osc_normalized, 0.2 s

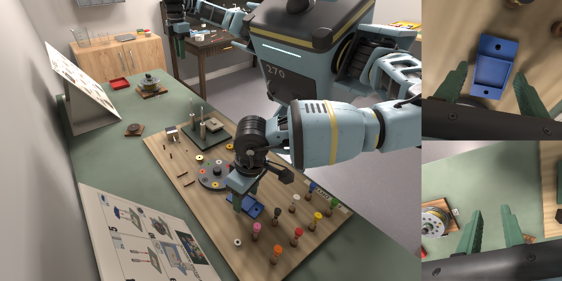R 402 -310 231, 0 0 -100, 3 100 0, 26. L 546 272 36, -1 0 -100, 97 25 -1, 63. Base. Camera 800 510 522, -42 -65 -64, -83 56 -3

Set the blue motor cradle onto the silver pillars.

[0.000, 0.000, 0.000, 0.000, 0.000, 0.000, 0.53, 0.001, 0.001, -0.045, 0.000, 0.000, 0.000, -0.14, 0.000, 0.000, 0.000]
